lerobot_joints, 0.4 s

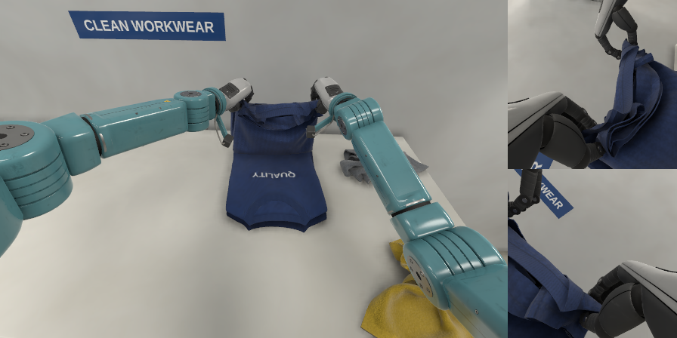R joints 61 9 -23 66 3 -35 15, 789 -175 1039, 69 0 -72, 72 15 68, 5, tips 14 38 123, 21 58 124, 4 58 124. L joints 95 12 -99 52 7 -13 62, 789 35 1041, 74 -6 -67, -49 64 -59, 4, tips 15 -39 122, 21 -58 124, 4 -58 124. Torso joints 288. Base. Head 0 41. Camera 160 0 1351, 75 0 -66, 0 -100 0
{"right_j1.pos": 60.5, "right_j2.pos": 8.8, "right_j3.pos": -22.5, "right_j4.pos": 66.4, "right_j5.pos": 2.5, "right_j6.pos": -35.3, "right_j7.pos": 14.7, "right_grip.pos": 5, "right_thumb_x.pos": 14.2, "right_thumb_y.pos": 37.9, "right_thumb_z.pos": 122.8, "right_index_x.pos": 21.0, "right_index_y.pos": 57.9, "right_index_z.pos": 124.0, "right_middle_x.pos": 4.0, "right_middle_y.pos": 58.4, "right_middle_z.pos": 124.2, "left_j1.pos": 94.7, "left_j2.pos": 12.3, "left_j3.pos": -99.2, "left_j4.pos": 51.8, "left_j5.pos": 7.1, "left_j6.pos": -13.4, "left_j7.pos": 62.2, "left_grip.pos": 4, "left_thumb_x.pos": 15.2, "left_thumb_y.pos": -39.4, "left_thumb_z.pos": 122.5, "left_index_x.pos": 21.3, "left_index_y.pos": -57.9, "left_index_z.pos": 124.5, "left_middle_x.pos": 3.8, "left_middle_y.pos": -57.8, "left_middle_z.pos": 124.0, "t1.pos": 287.8, "forward.pos": 0.0, "left.pos": 0.0, "turn_left.pos": 0.0, "pan.pos": 0.1, "tilt.pos": 41.4}

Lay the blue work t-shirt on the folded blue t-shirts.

{"right_j1.pos": 59.2, "right_j2.pos": 11.5, "right_j3.pos": -25.6, "right_j4.pos": 70.8, "right_j5.pos": 3.5, "right_j6.pos": -39.7, "right_j7.pos": 18.6, "right_grip.pos": 0, "right_thumb_x.pos": 16.6, "right_thumb_y.pos": 48.5, "right_thumb_z.pos": 119.1, "right_index_x.pos": 20.5, "right_index_y.pos": 50.9, "right_index_z.pos": 121.4, "right_middle_x.pos": 4.2, "right_middle_y.pos": 55.2, "right_middle_z.pos": 122.8, "left_j1.pos": 97.9, "left_j2.pos": 14.2, "left_j3.pos": -105.9, "left_j4.pos": 57.2, "left_j5.pos": 8.6, "left_j6.pos": -14.6, "left_j7.pos": 67.1, "left_grip.pos": 0, "left_thumb_x.pos": 16.3, "left_thumb_y.pos": -49.4, "left_thumb_z.pos": 118.7, "left_index_x.pos": 20.7, "left_index_y.pos": -50.0, "left_index_z.pos": 121.6, "left_middle_x.pos": 4.0, "left_middle_y.pos": -55.3, "left_middle_z.pos": 122.9, "t1.pos": 288.1, "forward.pos": 0.0, "left.pos": 0.1, "turn_left.pos": 0.0, "pan.pos": 0.1, "tilt.pos": 41.4}
